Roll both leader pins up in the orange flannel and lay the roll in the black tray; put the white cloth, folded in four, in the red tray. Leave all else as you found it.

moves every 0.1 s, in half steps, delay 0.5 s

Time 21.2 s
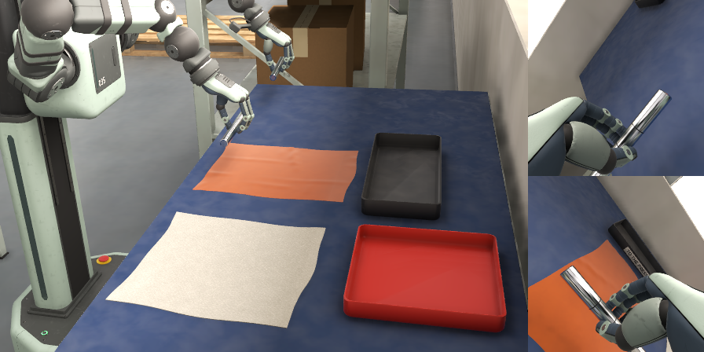C526 R480638584500600500597500476013t513526604i519551605m504552605r490552602e400570558 L506638688500600500403500523012t513476605i518451605m504451605r489452602e426548693

B508464500
Ri498487495m500494497 Lt499481493i500510496 B511454500
R496500493502500499500 Lm499505498 B512447500
B513442500
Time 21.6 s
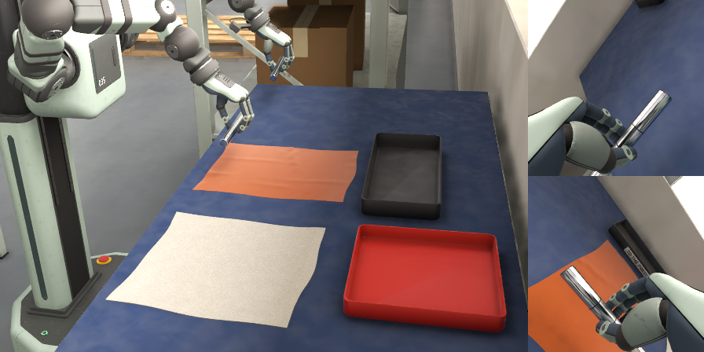C526 R480638583500600499597500476013t513526604i519551605m504552605r490552602e400569556 L506638688500600500403500523012t513475605i517450605m504451605r490452602e426548691

Lt499480493r501504498 B514440500
R498494501 B514442500
Lt499479492i499511495 B512446500
B511452500
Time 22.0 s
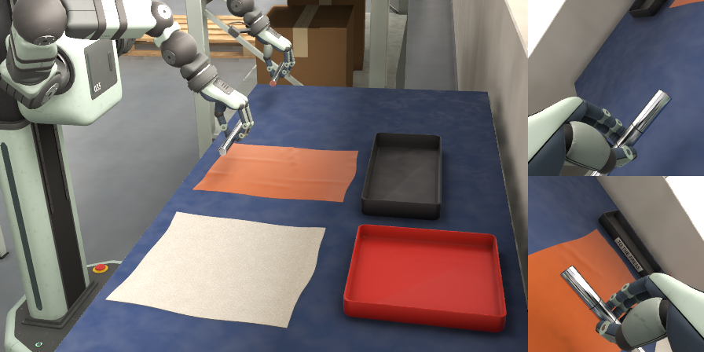C526 R480638569500600499597500476013t513526604i518551605m504552605r490552602e400570542 L506638673500600500403500523012t513475605i517450605m504451605r489451602e426548678

L496496505 B509461500
Lr500503499 B506472499
Li500512495m501505497 B503484500
hold
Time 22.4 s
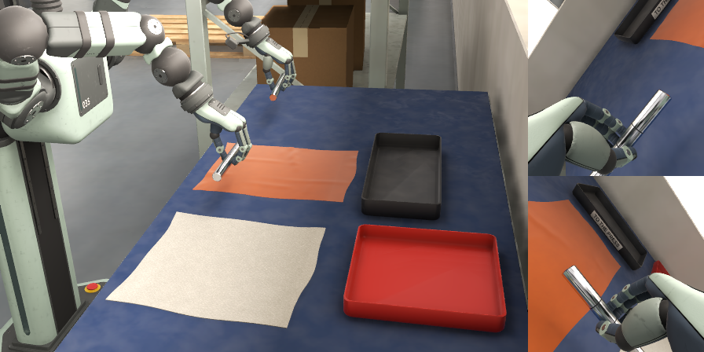C526 R480638541500600500597500476012t513526604i517551605m504551604r490552602e400570515 L505638646500600500403500523012t512476605i518450605m503451605r490452602e425548651

hold
hold
hold
hold
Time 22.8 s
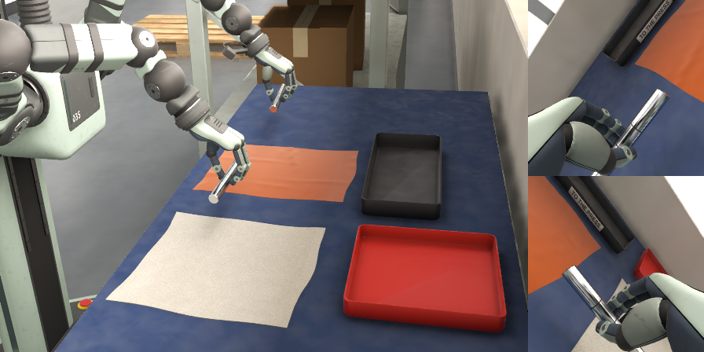C526 R479639522500600500597500476012t513526604i517551605m504551604r490552602e399569496 L505638626500600501403500524012t512475605i517450605m502451605r490452602e425548632

hold
R497496502
hold
hold
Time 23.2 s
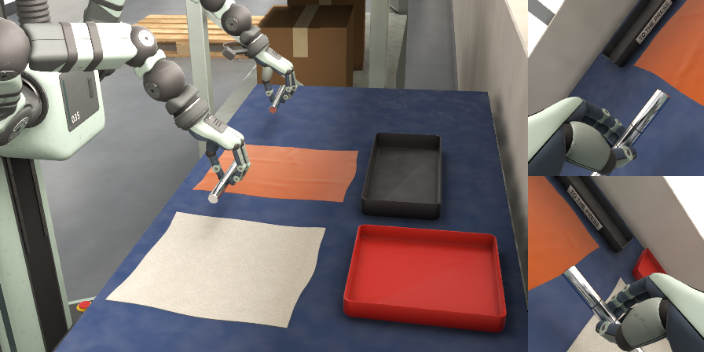C526 R480638523500600500597500477012t513526604i517551605m504551604r490552602e399569496 L505638627500600500403500523012t512475604i517450605m503451604r490451602e425548632

hold
R512502528
R528506559500498500500
R539510580
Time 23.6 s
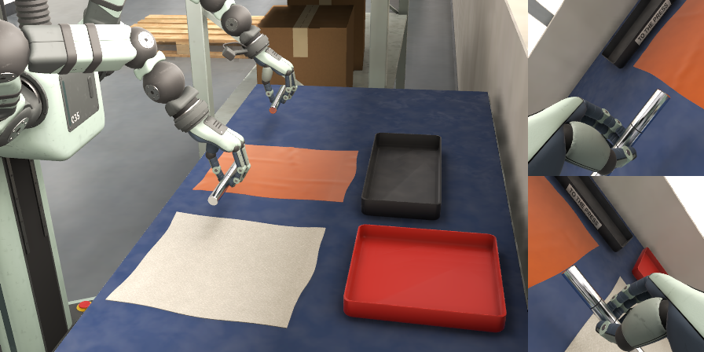C526 R479638522500600500597500477012t513526604i517551605m504551604r490552602e399570496 L505638626500600500403500523012t512475604i517450605m503451604r490451602e425548632

R545512588500498500500
R547514591
R546514592500496500500
R546512592e565514574
